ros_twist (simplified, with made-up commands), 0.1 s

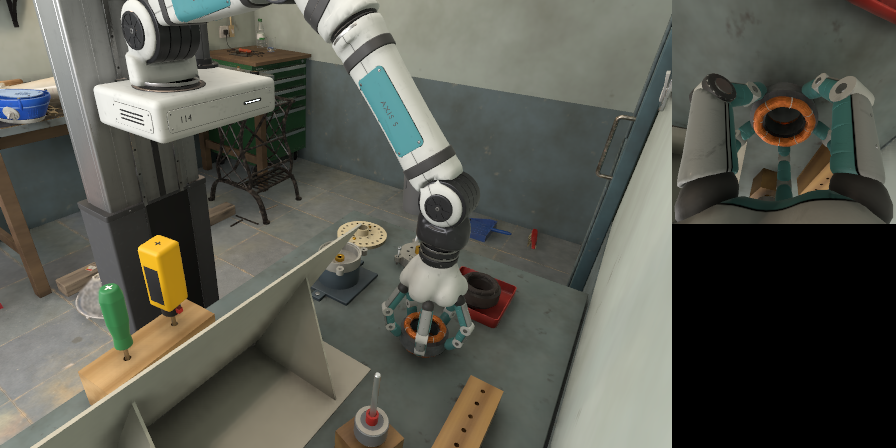R 693 -21 892, 0 0 -100, 78 -63 0, 74, tips 0 -45 146, 44 -14 146, 27 37 146, -26 37 146, -43 -13 146. Base. Camera 852 -571 1408, -46 73 -50, 83 55 4

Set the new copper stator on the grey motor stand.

twist: {linear: {x: -0.126, y: 0.040, z: 0.133}, angular: {x: 0.00, y: 0.00, z: 0.00}}
gripper: {position: 0.059}
thumb: {thumb_x: 0.000, thumb_y: 0.000, thumb_z: 0.000}
index: {index_x: 0.000, index_y: 0.000, index_z: 0.000}
middle: {middle_x: 0.000, middle_y: 0.000, middle_z: 0.000}
ring: {ring_x: 0.000, ring_y: 0.000, ring_z: 0.000}
little: {little_x: 0.000, little_y: 0.000, little_z: 0.000}
cmd_vel: {linear: {x: 0.000, y: 0.000}, angular: {z: 0.00}}
